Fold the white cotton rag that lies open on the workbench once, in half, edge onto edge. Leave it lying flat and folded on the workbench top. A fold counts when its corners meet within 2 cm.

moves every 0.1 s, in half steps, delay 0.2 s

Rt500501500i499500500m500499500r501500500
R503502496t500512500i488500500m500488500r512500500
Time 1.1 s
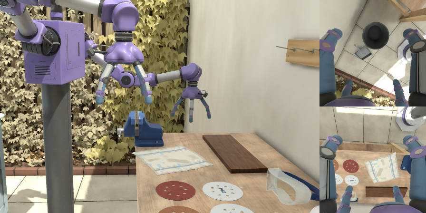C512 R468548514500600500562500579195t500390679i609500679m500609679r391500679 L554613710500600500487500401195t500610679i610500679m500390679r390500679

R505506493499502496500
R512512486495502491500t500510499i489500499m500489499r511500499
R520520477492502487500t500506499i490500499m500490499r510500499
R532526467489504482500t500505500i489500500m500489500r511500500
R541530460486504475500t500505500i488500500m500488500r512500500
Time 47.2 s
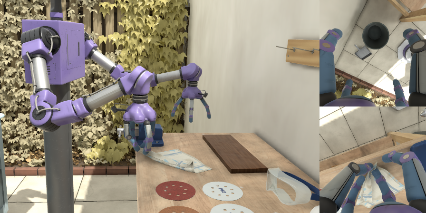C512 R482605543502600499588499548001t500489680i547500679m501509678r453500679 L554613710500600500487500401195t500610679i610500679m500390679r390500679

R494526499
R496522497
R496512497
hold
hold
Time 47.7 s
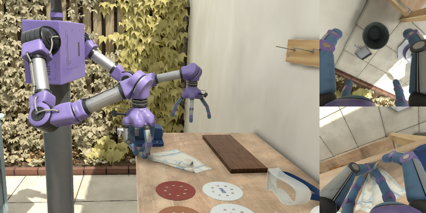C512 R481610542500600500588500548001t500489680i547500679m501509678r453500679 L554613710500600500487500401195t500610679i610500679m500390679r390500679

Rm499507501
hold
Rm499507501
Rm500507501
Rm500507500
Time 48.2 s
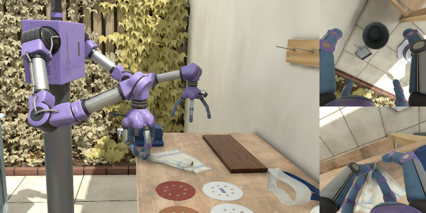C512 R481610542501600500588500548005t500490679i547500679m500515678r453500679 L554613710500600500487500401195t500610679i610500679m500390679r390500679

Rm500507500
Rm500507500
Rm500507500
hold
hold
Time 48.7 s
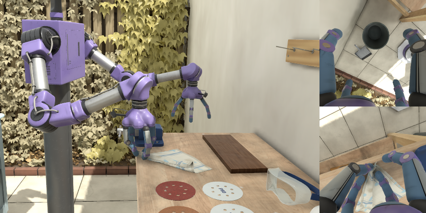C512 R481610542501600500588500548015t500490679i547500679m500525678r453500679 L554613710500600500487500401195t500610679i610500679m500390679r390500679

hold
R502484500
R504466501498500498500
R512450500495500493500
R525450498495500491500
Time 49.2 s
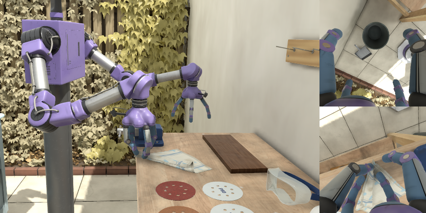C512 R482605542502600499588499548018t500490679i547500679m500527678r453500679 L554613710500600500487500401195t500610679i610500679m500390679r390500679

R555466497497500493500
R586486495499500496500
R606498494500500500500
R610500493501500504500
R610500493503500509500
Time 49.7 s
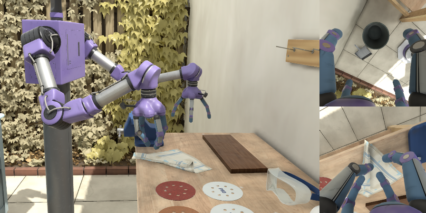C512 R498599542506600498588496548018t500490679i547500679m500527678r453500679 L554613710500600500487500401195t500610679i610500679m500390679r390500679

R608500495503500509500
R600498495
R590498496
R567500496
R547502497
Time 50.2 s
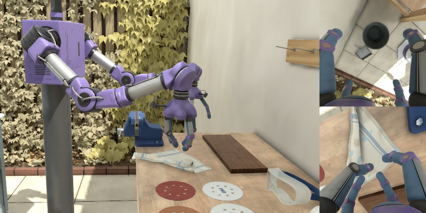C512 R524599541499600501588500548018t500490679i547500679m500528678r453500679 L554613710500600500487500401195t500610679i610500679m500390679r390500679

R525502498
R508500499
hold
hold
hold
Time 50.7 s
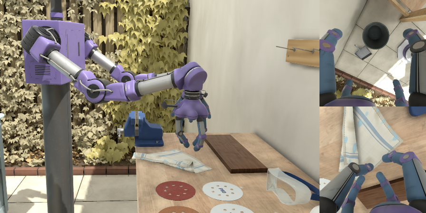C512 R530599541500600500588500548018t500490679i547500679m500528678r453500679 L554613710500600500487500401195t500610679i610500679m500390679r390500679

Rt500495500i514500501m500493500r486500501
Ri517500503r483500503
Ri517500502m500493500r483500502
Rt500499500i517500501m500493500r483500501
Ri518500500m500493499r482500500
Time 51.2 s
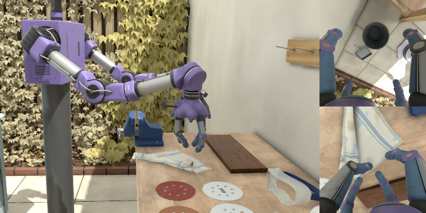C512 R530599541500600500588500548017t500485679i562500681m500521679r438500681 L554613710500600500487500401195t500610679i610500679m500390679r390500679

Ri518500500m500495500r482500500
Ri517500498r483500498
Ri514500497r486500497
Ri509500498r491500498
hold
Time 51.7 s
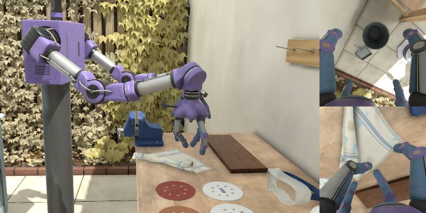C512 R530599541500600500588500548010t500485679i588500680m500515679r412500680 L554613710500600500487500401195t500610679i610500679m500390679r390500679

hold
R500514500
R500530500
R500542500
R502542500
R500536500
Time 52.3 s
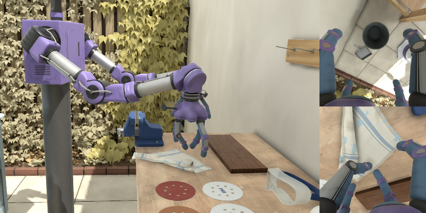C512 R530603541500600500588500548010t500485679i592500679m500515679r408500679 L554613710500600500487500401195t500610679i610500679m500390679r390500679

R500528500
R500522500
R500520500
R500512500
hold
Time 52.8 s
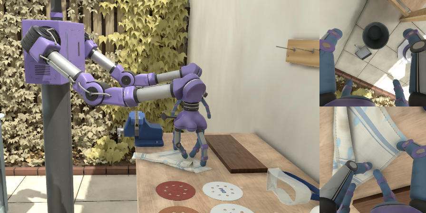C512 R531611540500600500588500548010t500485679i592500679m500515679r408500679 L554613710500600500487500401195t500610679i610500679m500390679r390500679

hold
R483506495500504502500
R465506490500510502500
R452506484500516500500
R448506482500518500500
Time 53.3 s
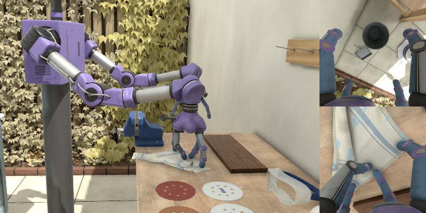C512 R528612540500600500589500545008t500486678i592500679m500514678r408500679 L554613710500600500487500401195t500610679i610500679m500390679r390500679

R446506481500518500500
R444506481500518502500
R444506483500518502500
R444506485500518502500
R444506485500516502500
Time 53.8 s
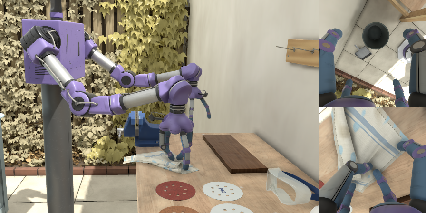C512 R514612535501600500596499530008t500486678i593501679m500514678r408500679 L554613710500600500487500401195t500610679i610500679m500390679r390500679

R444506485500514502500
R443506487500512502500
R441506487502512502500
R441506487500512502500
R445506489500512502500
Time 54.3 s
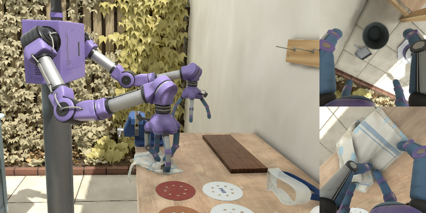C512 R499612531501600500599499516008t500487678i593500679m500514678r408500679 L554613710500600500487500401195t500610679i610500679m500390679r390500679

R451506492502512502500
R461506492502510502500
R475506494
hold
hold
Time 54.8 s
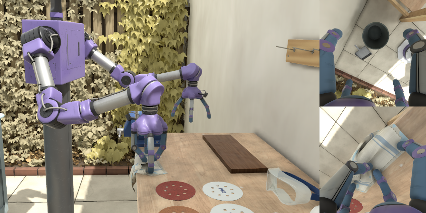C512 R490612529500600500600500508008t500487678i593500679m500514678r408500679 L554613710500600500487500401195t500610679i610500679m500390679r390500679

hold
hold
R498506500500500500500
hold
hold
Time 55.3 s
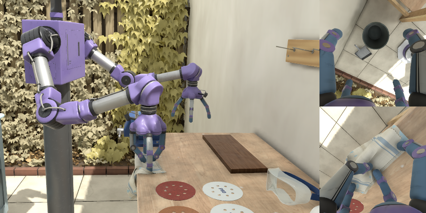C512 R490612529500600500600500508008t500487678i593500679m500514678r408500679 L554613710500600500487500401195t500610679i610500679m500390679r390500679

hold
hold
R490506498
R482504499
R478504499
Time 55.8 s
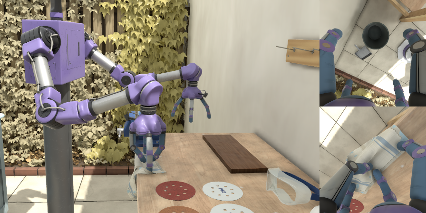C512 R489612529501600500600499508008t500487678i593500679m500514678r408500679 L554613710500600500487500401195t500610679i610500679m500390679r390500679

R480506499
hold
R494504499
hold
hold
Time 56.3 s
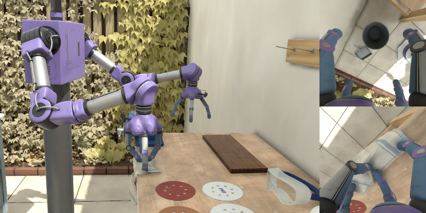C512 R486612529501600500600499508008t500487678i593500679m500514678r408500679 L554613710500600500487500401195t500610679i610500679m500390679r390500679

hold
hold
hold
hold
hold
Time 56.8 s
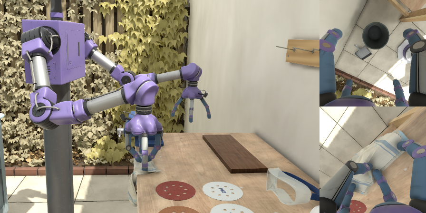C512 R486612528501600500600499508008t500487678i593500679m500514678r408500679 L554613710500600500487500401195t500610679i610500679m500390679r390500679

hold
hold
R514506502
R530506503
R542504505
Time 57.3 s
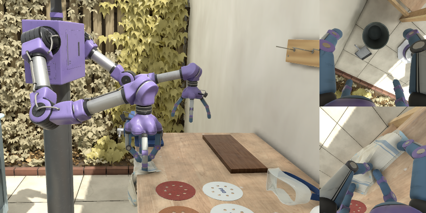C512 R486612528500600500600500508007t500486678i593500679m500513678r408500679 L554613710500600500487500401195t500610679i610500679m500390679r390500679

R544504503
R546506503
R546506503
R546506505
R546504505
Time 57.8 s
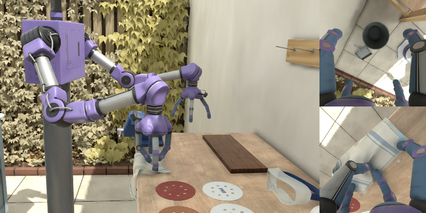C512 R497612529500600500600500508007t500486678i593500679m500513678r407499679 L554613710500600500487500401195t500610679i610500679m500390679r390500679

R548504505
R546506503
R540506504
R534506503
R522506503
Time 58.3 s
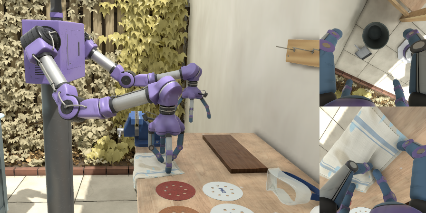C512 R509612530500600500600500508007t500486678i593500679m500513678r407499679 L554613710500600500487500401195t500610679i610500679m500390679r390500679

hold
hold
hold
hold
hold
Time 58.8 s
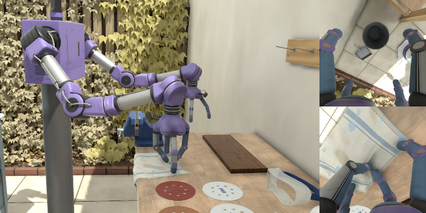C512 R511612530500600500600500508007t500486678i593500679m500513678r407500679 L554613710500600500487500401195t500610679i610500679m500390679r390500679

hold
hold
hold
hold
hold
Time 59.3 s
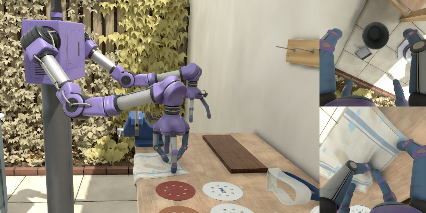C512 R511612530500600500600500508007t500486678i593500679m500513678r407500679 L554613710500600500487500401195t500610679i610500679m500390679r390500679

R508506499500502500500
R519506497500506500500
R525506496500506500500
R523506494500506500500
R521504493500506500500
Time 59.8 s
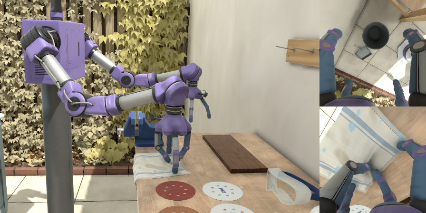C512 R515612530500600500600500506007t500486678i593500679m500513678r407500679 L554613710500600500487500401195t500610679i610500679m500390679r390500679

R519506495500506500500
R512506498
hold
hold
hold
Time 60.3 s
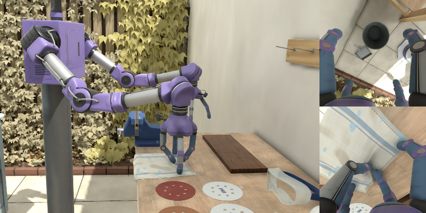C512 R518612529499600500600501502007t500486678i593500679m500513678r407500679 L554613710500600500487500401195t500610679i610500679m500390679r390500679

hold
hold
hold
hold
hold
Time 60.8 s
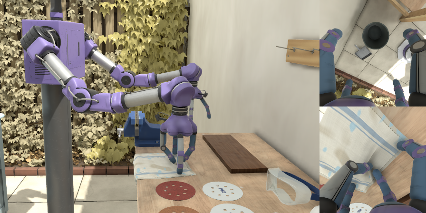C512 R518612529500600500600500502007t500486678i593500679m500513678r407500679 L554613710500600500487500401195t500610679i610500679m500390679r390500679

hold
R504506501
R508506501
R512506502
R510506502
R506506501
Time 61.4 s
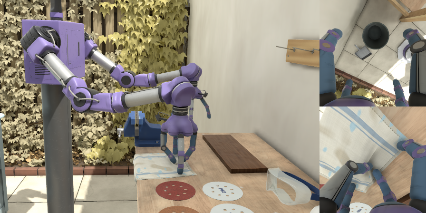C512 R519612529500600500600500502007t500486678i593500679m500513678r407500679 L554613710500600500487500401195t500610679i610500679m500390679r390500679

hold
hold
hold
R500506502
hold
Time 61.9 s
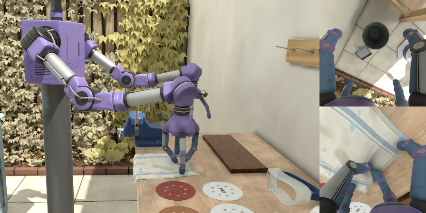C512 R520612529500600500600500502007t500486678i593500679m500513678r407500679 L554613710500600500487500401195t500610679i610500679m500390679r390500679

R500502502
R500486502
R500468500
R497448495
R487446490500500498500
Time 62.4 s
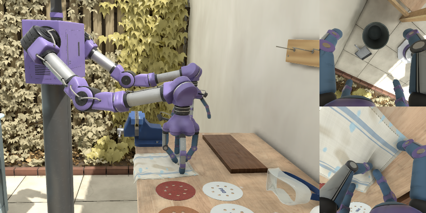C512 R520610529500600500600500502009t500486679i593500679m500514679r408500679 L554613710500600500487500401195t500610679i610500679m500390679r390500679

R464460472501496494500
R440482454501492492500
R422498441502490490500
R415504436502488488500
R411506433504488488500
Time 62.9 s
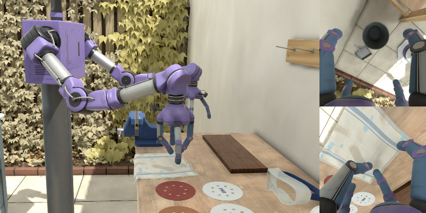C512 R512600522505600500600495505009t500486679i593500679m500514679r408500679 L554613709500600500487500401195t500610679i610500679m500390679r390500679

R411506433504488488500
R413506436502490488500
R417506436502490490500
R424506441504490490500
R433504447504490490500
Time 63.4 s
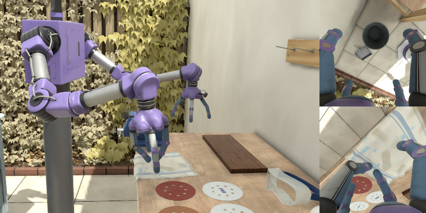C512 R490602505515599502598485515009t500486679i593500679m500514679r408500679 L554613710500600500487500401195t500610679i610500679m500390679r390500679

R449502462501492492500
R466500472501496494500
R482500485
hold
hold
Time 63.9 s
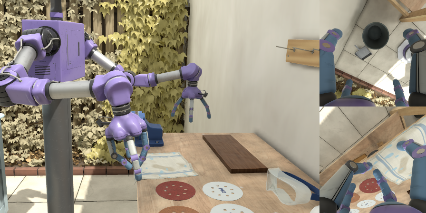C512 R477603494521598504595478521009t500485679i593500679m500514679r408500679 L554613710500600500487500401195t500610679i610500679m500390679r390500679

hold
hold
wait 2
Rt500506499i493501504m500502502r507500504
Rt500517496i476502509m500502503r523501509
Rt500532488i457504511m500511508r543503511
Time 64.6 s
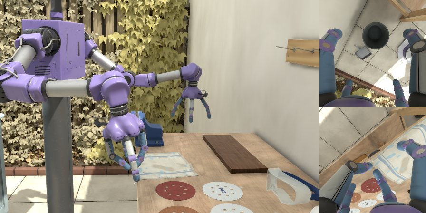C512 R477603494521598505595478521009t500486679i592500679m500515679r408500679 L554613710500600500487500401195t500610679i610500679m500390679r390500679

Rt500535483i451504507m499511507r549503507
Ri461503502r539502502
Rt500513491i476502499r524501499
Rt500506495i491501499m500498500r509501499
Rt500501500i495499497m500494496r506500497
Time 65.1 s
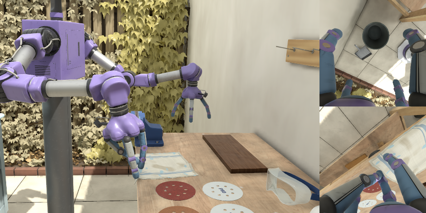C512 R477603494521598505595478521000t500523665i540505691m499530688r460503691 L554613710500600500487500401195t500610679i610500679m500390679r390500679

Rt500496503i493497485m501493484r507498484
Rt500483511i493496463m501498462r505497462
Rt500476515i504496453m501505451r495497451
Rt500477515i510497464m501498457r489498461
Rm500503475r492499483
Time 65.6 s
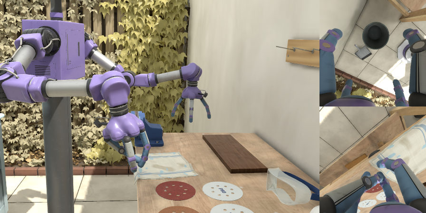C512 R477603494521598505595478521000t500522664i522502663m499534670r477501662 L554613710500600500487500401195t500610679i610500679m500390679r390500679

Rt500496502i505500495m500505493r494500497
Ri503500496m500504497r497500497
Rt500490503i502500496r498500497
Rt500487505
Rt500486504
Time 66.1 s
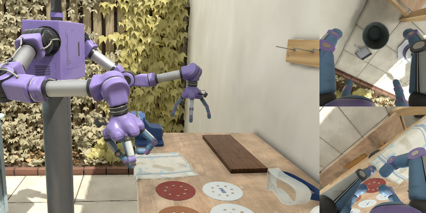C512 R477603494521598505595478521015t500500679i533500635m500534632r466500634 L554613710500600500487500401195t500610679i610500679m500390679r390500679

Rt500491502
Rt500496500
Rt500502498
Rt500505497
Rt500506496
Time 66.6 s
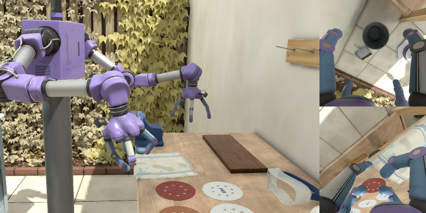C512 R477603494521598505595478521030t500485683i534500633m500534632r466500632 L554613710500600500487500401195t500610679i610500679m500390679r390500679

Rt500505496
Rt500504497
hold
hold
R498518500500500498500
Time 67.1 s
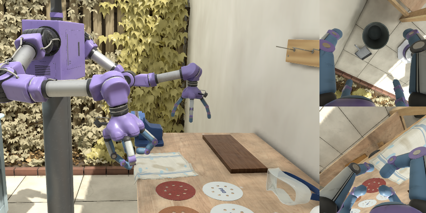C512 R477603494521598505595478521022t500493677i534500633m500534632r466500632 L554613710500600500487500401195t500610679i610500679m500390679r390500679

R498536502501500496500
R498548502501500494500
R498550502501500492500
R498548502501500492500
R500544502501500494500
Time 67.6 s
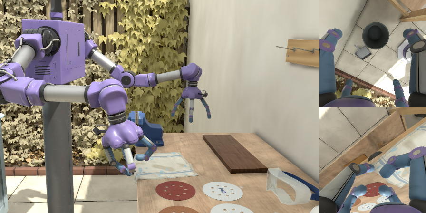C512 R476611495525597505594475521022t500493677i534500633m500534632r466500632 L554613710500600500487500401195t500610679i610500679m500390679r390500679

R502538502501500496500
R504534501501500496500
R510522500
R516512501
R518502501
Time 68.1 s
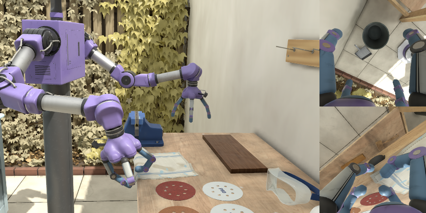C512 R477621495529596506593471521022t500493677i534500633m500534632r466500632 L554613710500600500487500401195t500610679i610500679m500390679r390500679

R518494503
R510488502
R504484501
R500482500
R498482500
